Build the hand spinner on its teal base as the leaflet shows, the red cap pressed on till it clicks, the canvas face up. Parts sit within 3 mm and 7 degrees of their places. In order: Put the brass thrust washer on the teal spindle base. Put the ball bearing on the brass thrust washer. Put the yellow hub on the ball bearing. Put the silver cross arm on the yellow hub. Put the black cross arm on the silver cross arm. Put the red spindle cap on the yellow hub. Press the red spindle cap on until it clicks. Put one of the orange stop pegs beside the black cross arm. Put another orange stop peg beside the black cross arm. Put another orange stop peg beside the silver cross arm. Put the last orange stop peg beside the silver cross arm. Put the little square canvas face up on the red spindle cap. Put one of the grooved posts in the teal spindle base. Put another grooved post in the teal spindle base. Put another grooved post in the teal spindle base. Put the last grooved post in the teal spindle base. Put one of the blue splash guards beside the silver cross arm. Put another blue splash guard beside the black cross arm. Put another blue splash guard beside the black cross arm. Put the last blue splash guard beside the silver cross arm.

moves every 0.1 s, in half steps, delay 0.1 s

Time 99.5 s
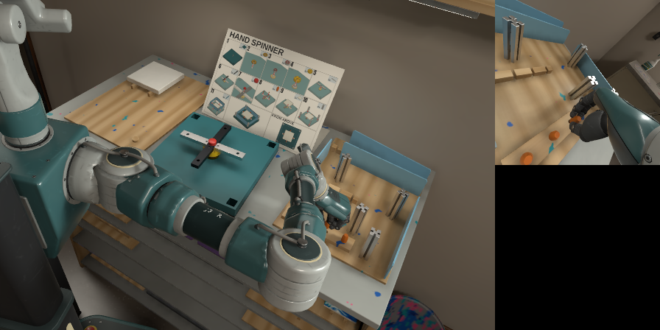C543 R570701413500600500600500497007t515536624i524557626m506560625r491540560l479540554e529633334

R424450540498496501500r499501497l500501498e513510519
R413458545
R409464546500496500500
R407470547r500501499l500501499
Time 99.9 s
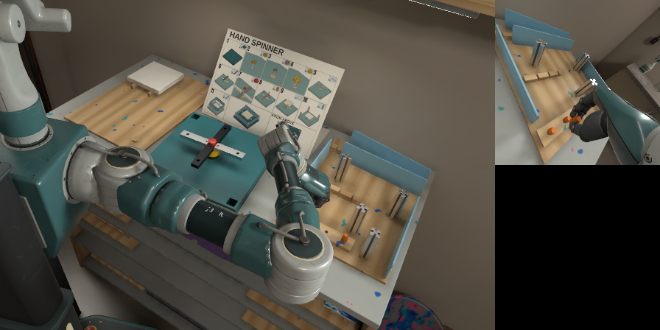C543 R554691421500600500600500499007t515536624i524557625m506560625r490541557l478541552e531634337

R407472547500498500500
R405476548498496501500
R404478549r500502499
R404480549500496500500
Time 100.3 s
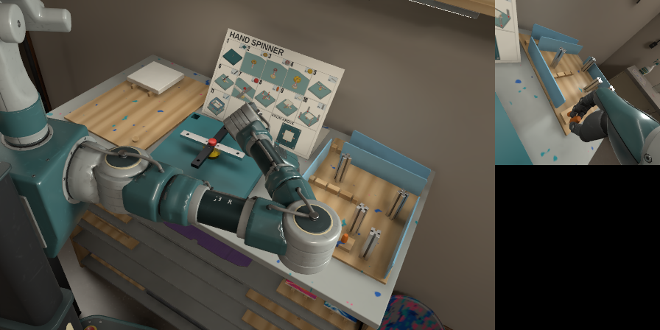C543 R535685431501600499600499501007t515536624i524557625m506560625r490542556l478542551e537635351

R406484545
R424488536499498503500
R444492527499498503500
R454494520
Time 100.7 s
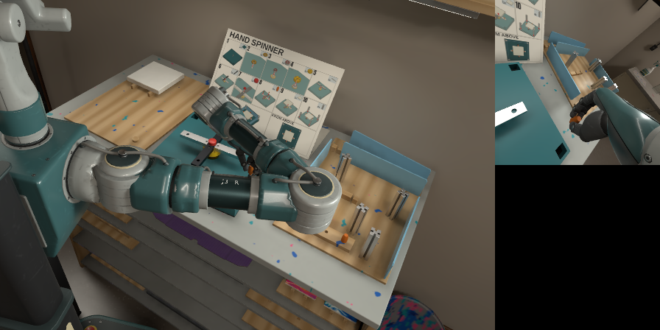C543 R518682440500600500600500503007t515536624i524557625m506560625r490543556l478542551e541636372

R456494519500498500500
R444492527500498500500e494448566
R422492536500496500500e488442593
R407494543500496500500e474442614
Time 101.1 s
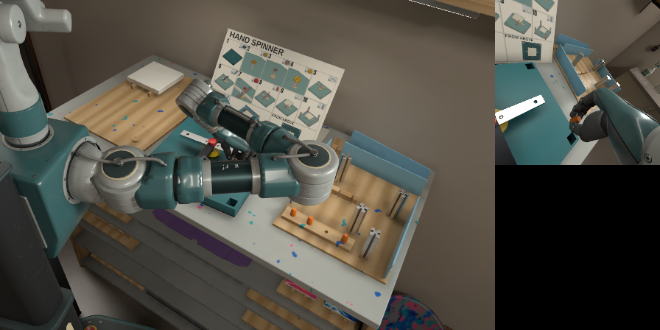C543 R508681445501600500600499504007t515536624i524557625m506560625r490543556l478542551e541631385

R400502546e460438622
R408510545498498501500e446432615
R418520538501496502500e441438596
R441526526e453462567
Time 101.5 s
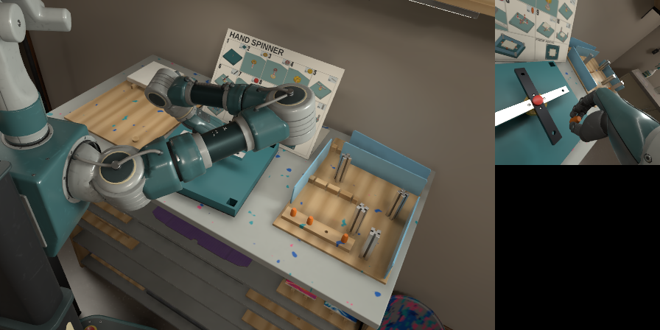C543 R490682454501600499600499506007t515536624i524557625m506560625r490543556l478542551e533617411

R468526512e474482535
R490520502498500501500e488496516
R497510499e497498503
hold
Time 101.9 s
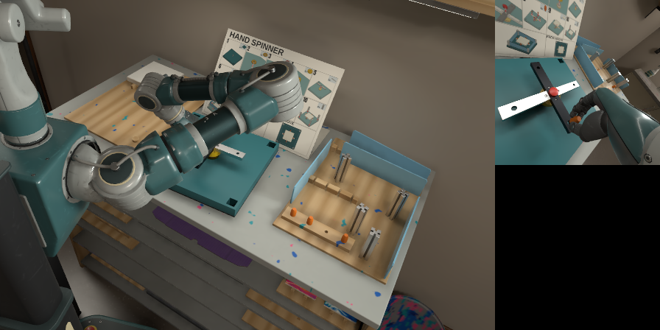C543 R483687457501600499600500507007t515536624i524557625m506560625r490543556l478542551e525612421

hold
Rt503511496m500494497
hold
hold
